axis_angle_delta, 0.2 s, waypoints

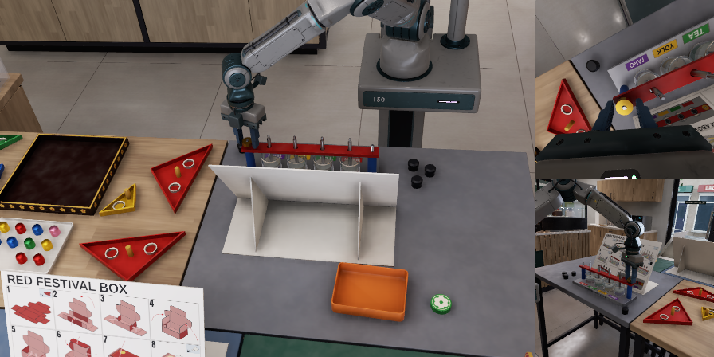R 459 -398 119, 0 0 -100, 33 94 0, 39. Base. Camera 1676 6 1202, -69 -21 -69, -19 98 -10

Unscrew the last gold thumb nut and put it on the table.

position: 0.0 0.0 0.0; rotation: 0.00 0.00 1.00 4.0; gripper: 0.0
